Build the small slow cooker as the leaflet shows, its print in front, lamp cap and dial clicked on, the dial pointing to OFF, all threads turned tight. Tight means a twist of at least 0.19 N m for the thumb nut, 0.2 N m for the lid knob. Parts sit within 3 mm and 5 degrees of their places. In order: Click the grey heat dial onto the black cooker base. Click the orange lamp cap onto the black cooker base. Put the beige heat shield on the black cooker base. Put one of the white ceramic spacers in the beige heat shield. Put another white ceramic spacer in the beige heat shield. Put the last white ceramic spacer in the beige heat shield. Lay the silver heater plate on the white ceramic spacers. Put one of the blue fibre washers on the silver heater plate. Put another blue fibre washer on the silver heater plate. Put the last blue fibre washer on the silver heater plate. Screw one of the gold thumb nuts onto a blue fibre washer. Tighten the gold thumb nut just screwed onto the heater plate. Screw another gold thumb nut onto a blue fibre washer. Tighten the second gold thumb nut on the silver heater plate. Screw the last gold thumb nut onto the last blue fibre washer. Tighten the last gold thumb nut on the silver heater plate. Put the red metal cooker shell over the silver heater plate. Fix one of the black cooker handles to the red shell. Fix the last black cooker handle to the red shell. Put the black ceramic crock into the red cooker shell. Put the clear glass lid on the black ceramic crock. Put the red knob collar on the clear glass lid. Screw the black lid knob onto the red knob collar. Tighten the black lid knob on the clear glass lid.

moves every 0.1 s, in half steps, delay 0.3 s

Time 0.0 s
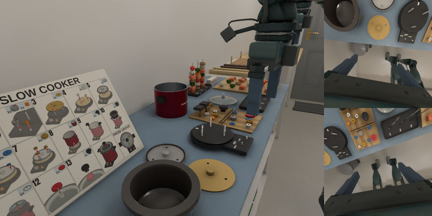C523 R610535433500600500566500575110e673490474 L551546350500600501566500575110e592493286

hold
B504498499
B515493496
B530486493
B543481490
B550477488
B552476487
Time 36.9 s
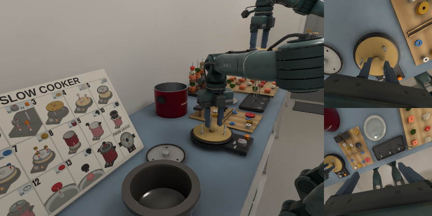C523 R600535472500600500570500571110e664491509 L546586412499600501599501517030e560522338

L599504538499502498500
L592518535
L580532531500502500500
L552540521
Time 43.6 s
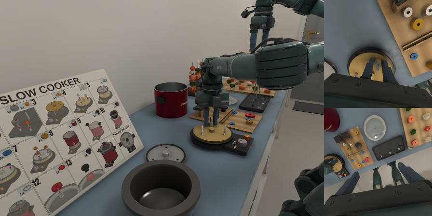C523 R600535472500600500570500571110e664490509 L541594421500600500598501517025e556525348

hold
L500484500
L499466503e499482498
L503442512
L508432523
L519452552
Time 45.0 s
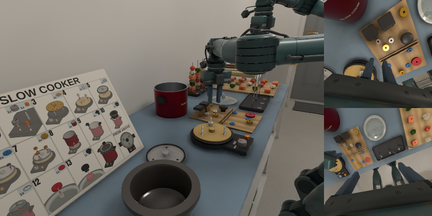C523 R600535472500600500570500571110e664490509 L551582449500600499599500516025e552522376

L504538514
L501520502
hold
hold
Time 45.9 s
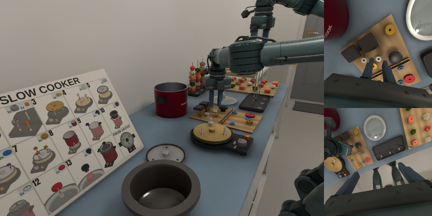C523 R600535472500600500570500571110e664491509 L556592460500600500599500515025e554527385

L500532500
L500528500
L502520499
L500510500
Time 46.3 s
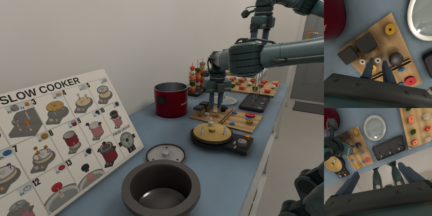C523 R600535472500600500570500571110e664491509 L556596460500600500599500515025e554529386

hold
hold
L500500500500500500476
hold
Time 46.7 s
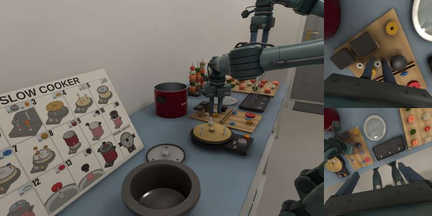C523 R600535472500600500570500571110e664491509 L556600460500600500599500515025e554530386

hold
hold
hold
hold
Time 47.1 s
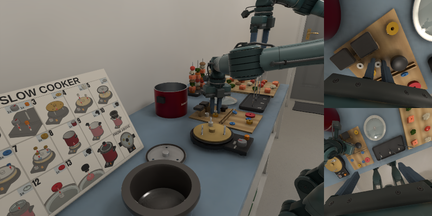C523 R600535472500600500570500571110e664491509 L556600460500600500599500515017e554530386

L500478500
L498454494
L489430476
L478424452501500497500e490458447
L465436427
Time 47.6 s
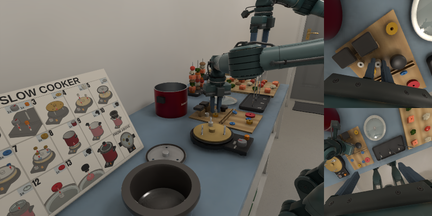C523 R600535472500600500570500571110e664491509 L556596460499600500599501515017e554529385

L458460410499498498500
L453480399
L452490397
L451496396500498500500
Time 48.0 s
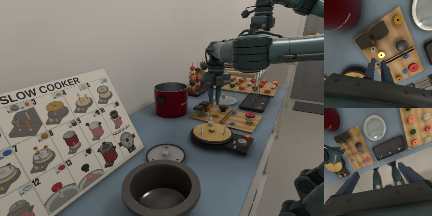C523 R600535472500600500570500571110e664491509 L549583446500600500599500515017e552522370

L451496396
L452496397499498498500
L457496404499498498500
L464498423
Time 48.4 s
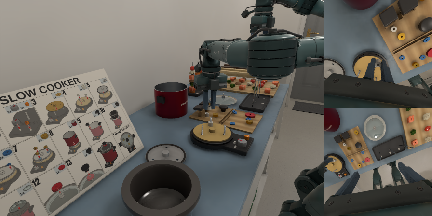C523 R600535472500600500570500571110e664491509 L538581424500600501599500516017e555521350

L476498449
L488500474
hold
hold
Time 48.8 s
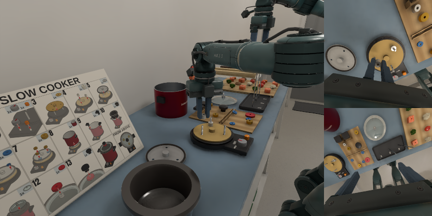C523 R600535472500600500570500571110e664491509 L531580407500600500599500517017e560521338

hold
L501508497
L500516493
L500522493502498499500
L499522498
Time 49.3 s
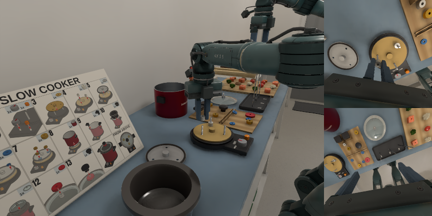C523 R600535472500600500570500571110e664491509 L530581406500600500599500517017e560521337

L500520500500500500500
L501520502
L500528500e498500504
L500538500e498500504
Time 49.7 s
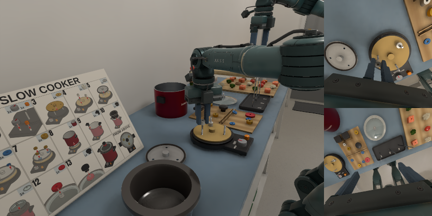C523 R600535472500600500570500571110e664491509 L530585405501600500598499518017e561522336

L498536501
L500528500
L500514500
hold
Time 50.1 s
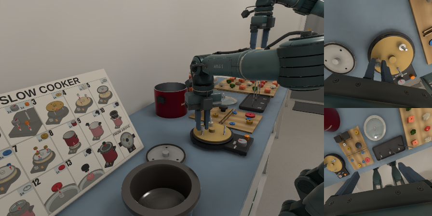C523 R600535472500600500570500571110e664491509 L530591405501600500598499517017e560523338

hold
L500500500500500500510
L500500500500500500508
hold
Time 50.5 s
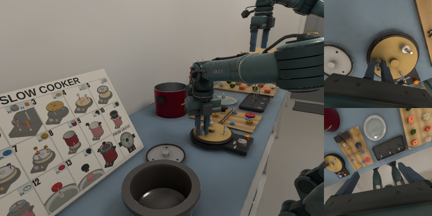C523 R600535472500600500570500571110e664491509 L530594405501600500598499517017e560523338

hold
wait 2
L500480500
L502456503500498500500
L506434520500492500500
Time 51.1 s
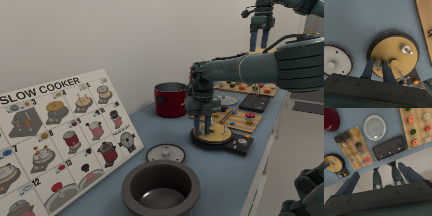C523 R600535472500600500570500571110e664491509 L530594405501600500598499517025e560523338

L512430540500484500500
L521450572500470500500
L527480597498458501500
L530498609498452501500e469496592
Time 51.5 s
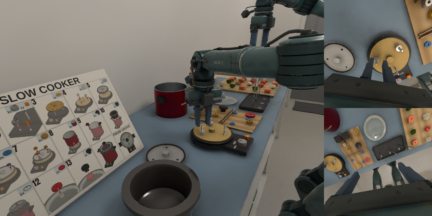C523 R600535472500600500570500571110e664491509 L532581411500600501597500526025e559521339

L532502608498450501500
L532502608501450502500
L532508608501450502500
L528528599501454502500
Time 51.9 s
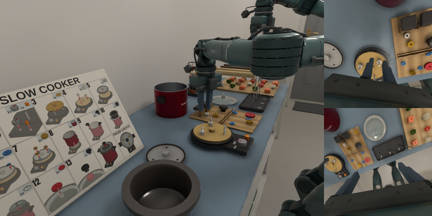C523 R600535472500600500570500571110e664491509 L538580431500600500584500554025e553520357

L523546583500462500500
L515552552500478500500
L507544522501492502500
L502526503
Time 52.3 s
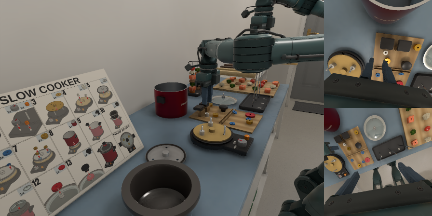C523 R600535472500600500570500571110e664491509 L544585452501600500563500578025e552524377

hold
hold
L500500500
L500502500
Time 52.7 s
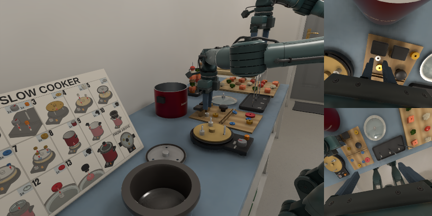C523 R600535472500600500570500571110e664491509 L545591454500600500560500580025e553527380

L500510500
L500520500
L500530500e501506509
L500534500
L500530500
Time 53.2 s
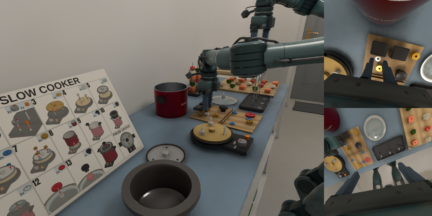C523 R600535472500600500570500571110e664491509 L546593454500600500560500580025e553528380

L500524500
L500512500
hold
L500500500
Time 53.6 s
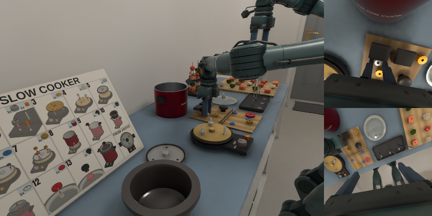C523 R600535472500600500570500571110e664491509 L546600455500600500560500580025e553529381

L500500500500500500475
hold
hold
hold
hold
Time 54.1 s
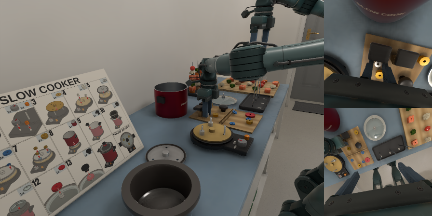C523 R600535472500600500570500571110e664491509 L546600454500600500560500580018e553530381

hold
L500482500
L501462497
L501438483
L502428463
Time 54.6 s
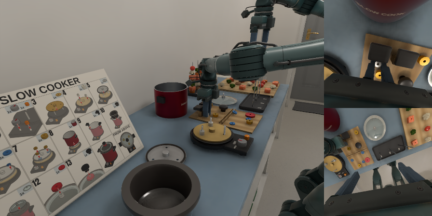C523 R600535472500600500570500571110e664491509 L546600454500600500560500580017e553529381

L505436437499498498500
L508454416
L509472404499498498500
L508486399e514486400
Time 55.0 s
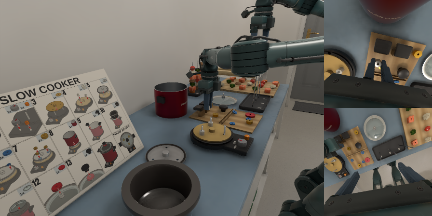C523 R600535472500600500570500571110e664491509 L546587449500600500560500580017e552524372

L507494397499498498500e521488400
L507496400e528492400
L507496400499498498500
L507496407
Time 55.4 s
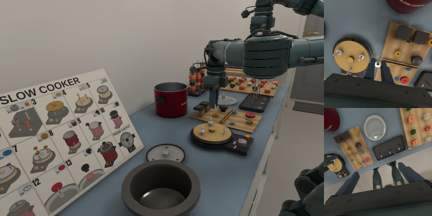C523 R600535472500600500570500571110e664491509 L547581426500600500559500581017e555521351

L506498429500498500500
L504498455
L502500477
L500500493
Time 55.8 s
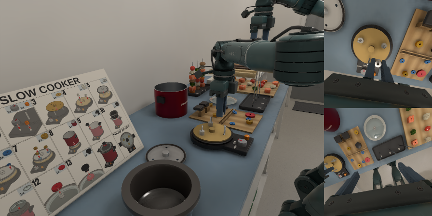C523 R600535472500600500570500571110e664491509 L548580408500600500558500582017e563520333

hold
hold
hold
hold
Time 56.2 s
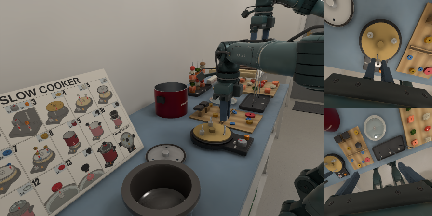C523 R600535472500600500570500571110e664491509 L548580404500600500557500582017e564520330

hold
L498500501
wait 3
L502508496
L506516494
L506520494
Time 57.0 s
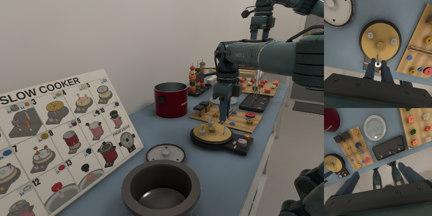C523 R600535472500600500570500571110e664491509 L548580404500600500557500582017e564520331

L503520498
L500520500
L500520500
L500528500
